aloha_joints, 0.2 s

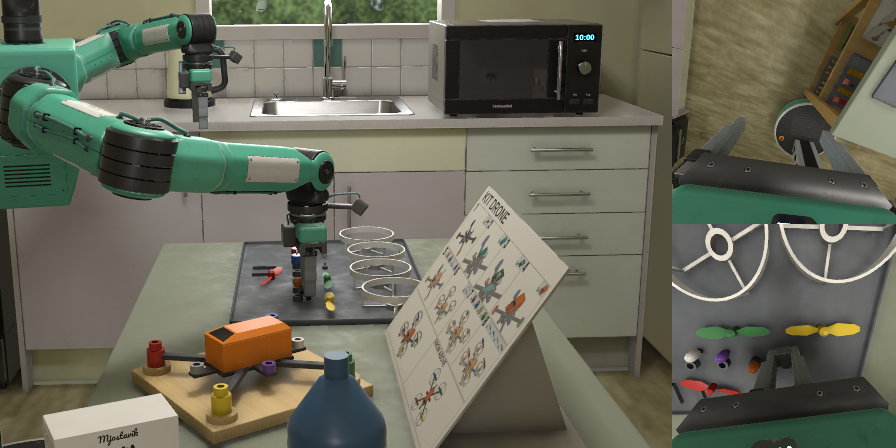R joints 80 70 -93 109 -97 80 43, 518 -402 818, 0 0 -100, -5 -100 0, 20. L joints 107 65 -90 130 106 -97 66, 417 277 1023, 0 0 -100, 0 -100 0, 110. Torso joints 564. Base. Camera 158 -2013 1341, 24 94 -24, 97 -25 -1
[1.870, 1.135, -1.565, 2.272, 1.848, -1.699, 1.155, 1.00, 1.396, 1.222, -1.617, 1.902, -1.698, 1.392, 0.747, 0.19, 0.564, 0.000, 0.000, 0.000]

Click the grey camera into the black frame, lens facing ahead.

[1.870, 1.136, -1.565, 2.272, 1.848, -1.699, 1.155, 1.00, 1.400, 1.224, -1.614, 1.905, -1.694, 1.399, 0.748, 0.09, 0.565, 0.000, 0.000, 0.000]
